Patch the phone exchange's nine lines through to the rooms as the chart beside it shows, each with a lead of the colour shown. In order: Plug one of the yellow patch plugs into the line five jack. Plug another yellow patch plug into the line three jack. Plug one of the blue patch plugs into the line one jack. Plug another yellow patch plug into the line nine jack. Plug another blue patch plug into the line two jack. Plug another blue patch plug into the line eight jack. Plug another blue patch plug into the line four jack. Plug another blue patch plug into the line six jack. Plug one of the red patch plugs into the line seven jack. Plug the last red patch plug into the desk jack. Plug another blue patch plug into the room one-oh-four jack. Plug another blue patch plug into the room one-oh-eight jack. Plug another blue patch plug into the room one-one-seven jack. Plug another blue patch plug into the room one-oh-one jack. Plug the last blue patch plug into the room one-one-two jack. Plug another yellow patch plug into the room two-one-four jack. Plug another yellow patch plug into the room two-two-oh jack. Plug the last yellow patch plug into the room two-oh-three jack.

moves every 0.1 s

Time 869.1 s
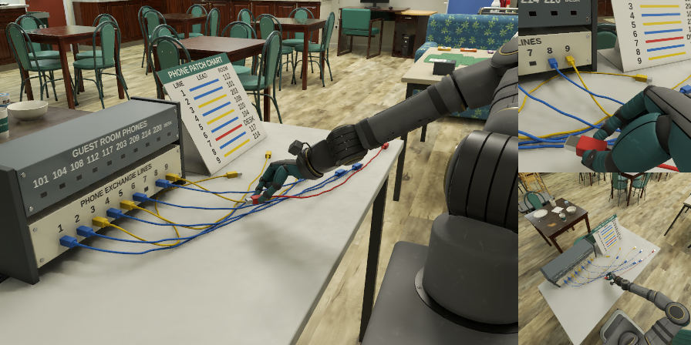C523 R498607468436574480470501596005t513526604i513550605m506538552e600535427

R451495506501524500500
R450495507500524500500
R450496507500524500500e448523522
R450496507500524500500
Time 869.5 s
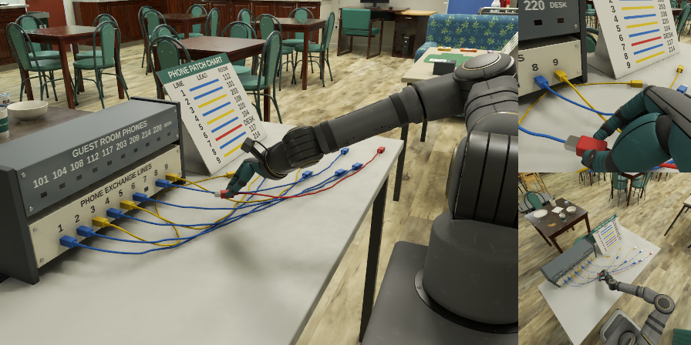C523 R482606471433574497497501600005t513526604i513550605m506538552e588543435

R450497507501524500500
R450499508501524500500
R450501509501524500500e430518502
R451504510500524500500
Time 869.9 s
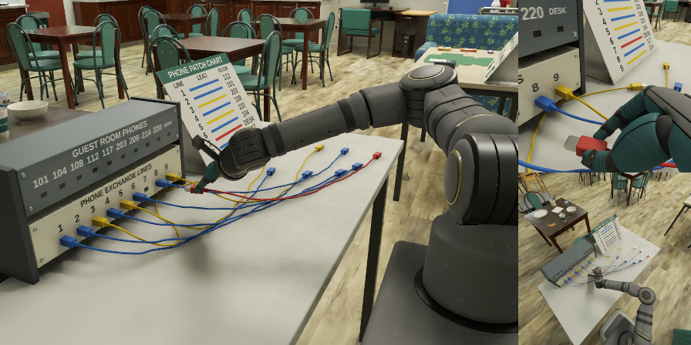C523 R466605474435574515523501597005t513526604i513550605m506538552e567548438

R452507511500523500500
R457509511501521500500
R463511511501518500500
R472510509501513500500
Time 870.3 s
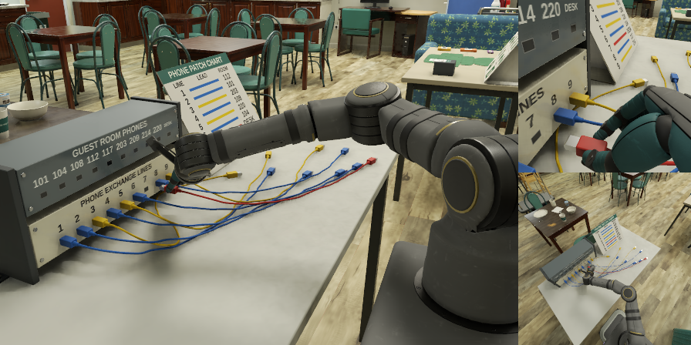C523 R451608478441575530546501589005t513526604i513550605m506538552e545555434

R479509508501508500500
R487506505
R493503503500502500500
hold
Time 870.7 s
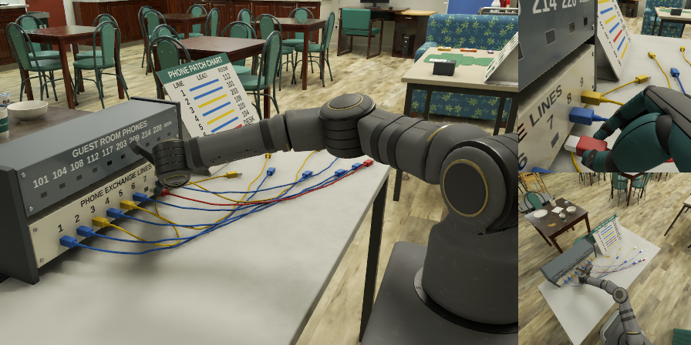C523 R446610480443575535552500585005t513526604i513550605m506538552e536558430

hold
hold
hold
R497500502499500499500
R494501504498499498500
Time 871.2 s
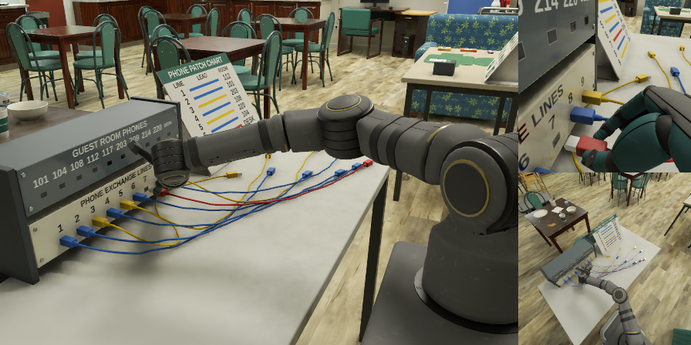C523 R446610481443575535552501585005t513526604i513550605m506538552e535558429

R491501505
R491500504
R491500504500500499500
R492500503
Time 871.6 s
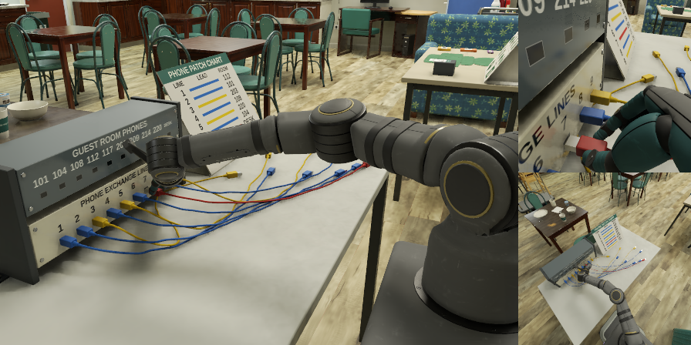C523 R443610482444576533552501586005t513526604i513550605m506538552e532559427

R494500502
hold
hold
R498500501
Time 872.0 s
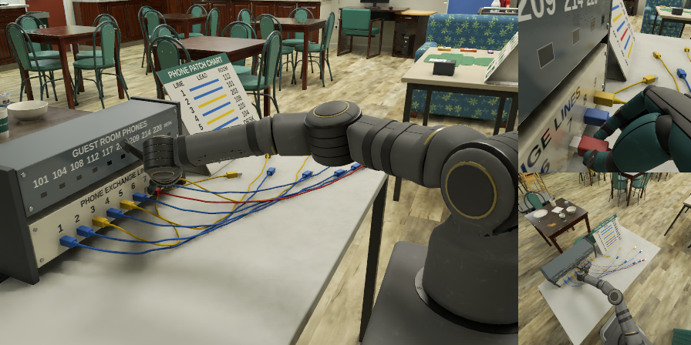C523 R442610483445577533552501585005t512527604i513550605m506538552e530559425

hold
hold
R497500500t504516495i503483493m500500501
R496500501t505526489i505474487
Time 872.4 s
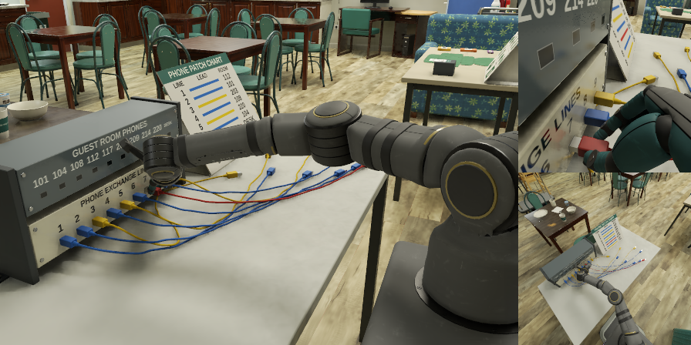C523 R442610483445577533552501585005t512527604i513550605m506538552e530559425

Rt505529487i506471484
Ri506471484
hold
Rt506528487
Rm500500499
hold
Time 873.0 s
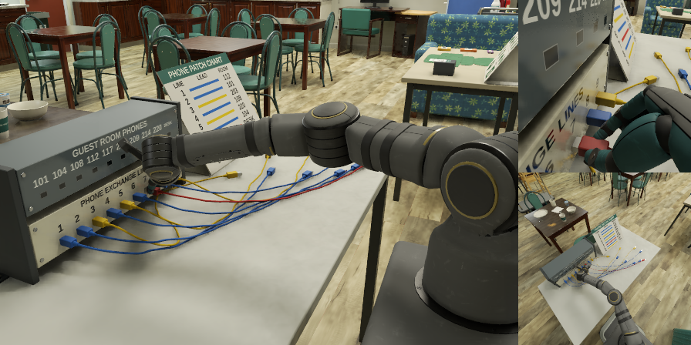C523 R441610483445577533552501585003t512528604i513550605m506538553e529560425

R497500500
R496501500
R495501501
R494501501
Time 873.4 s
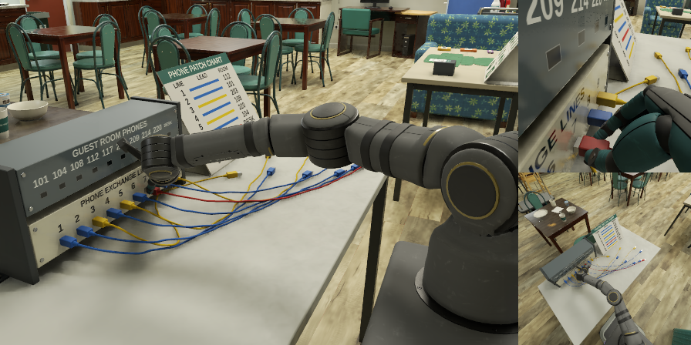C523 R441610483445577533552501585003t511528604i513550605m506538552e529560424

R494501501
R493501501
R493501501
R492502501
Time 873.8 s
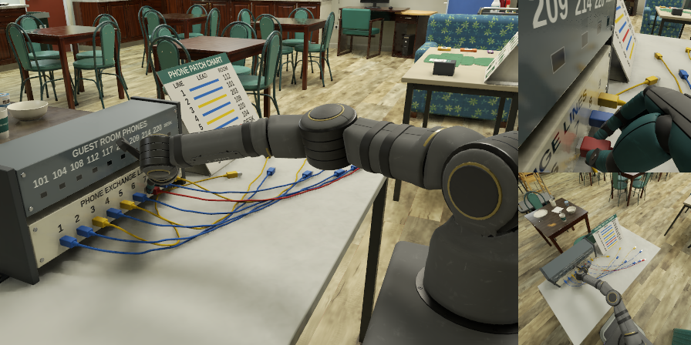C523 R440610483445577533553501585003t510528604i513550605m506538552e528560423

hold
R492502501t509527487
R492502500
R491502500t506528487
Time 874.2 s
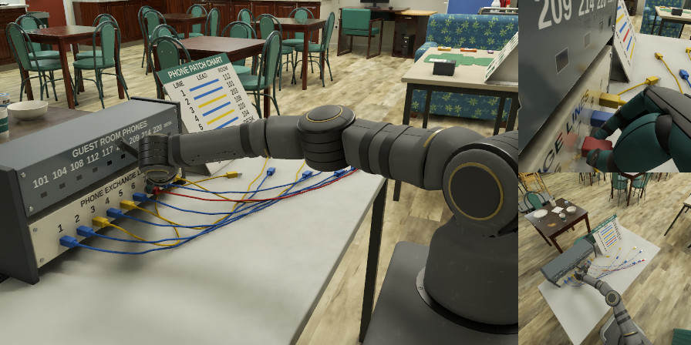C523 R440610483445577533553501585003t510529603i513550605m506538552e527560423

hold
hold
hold
hold
R499500501t504515495i503484494
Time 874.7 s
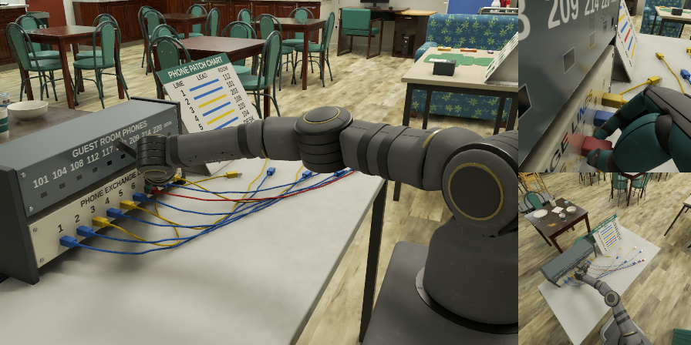C523 R439610484445577534553501585003t509529603i513551605m506538552e526561422

R502498503t500499500i500499500
R502496503i500501500
R503493502t500499500i500501500
R506486500t501500500i500502500
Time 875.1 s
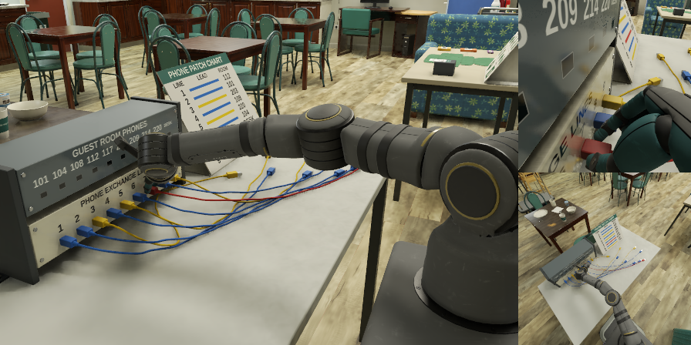C523 R439609484445577533552501585007t508526604i513552605m506538552e527560423

R511478497t501499500i500503500
R522474492t502495500i499505500m500499504e530482521
R532475486t503495500i500504500m500499505e541479525
R542477481m499500505e548479526
